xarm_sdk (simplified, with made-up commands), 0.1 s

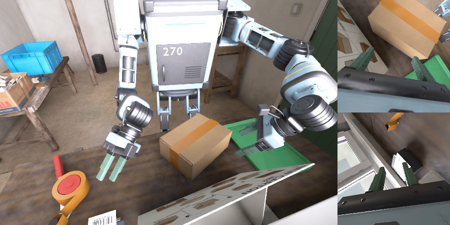R 600 -304 157, 67 -49 -56, -39 42 -82, 41. L 529 138 178, -32 -53 -79, -86 51 0, 93. Base. Camera 882 -136 586, -80 6 -59, 9 100 -2
right.set_servo_cartesian([599.5, -303.8, 157.4, -124.3, 5.2, -129.4])
right.set_gripper_position(318)
left.set_servo_cartesian([529.2, 138.3, 178.3, 179.8, -38.1, -120.5])
left.set_gripper_position(717)
base.move(0.0, 0.0, 0.0)

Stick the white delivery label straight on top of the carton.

right.set_servo_cartesian([613.9, -271.0, 158.0, -120.7, 1.1, -128.5])
left.set_servo_cartesian([529.0, 138.0, 177.8, 179.8, -38.2, -120.5])
base.move(0.1, -0.1, 0.0)
